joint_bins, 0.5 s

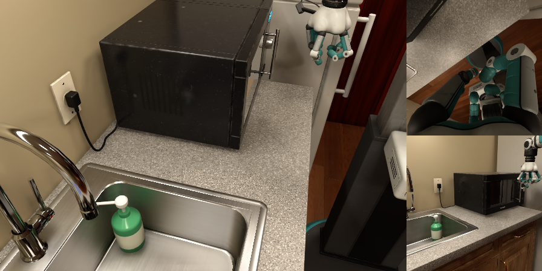R joints 109 -11 112 0 80 161, -64 -352 388, 0 0 -100, 0 100 0, 20, tips 0 0 146, 25 -8 108, 16 22 109, -16 21 108, -25 -8 109. Torso joints 594. Camera 801 -432 781, -74 -22 -64, -29 96 0

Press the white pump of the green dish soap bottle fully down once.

84 113 143 126 119 128 32 128 128 128 128 128 128 128 128 128 128 128 128 128 128 128 128
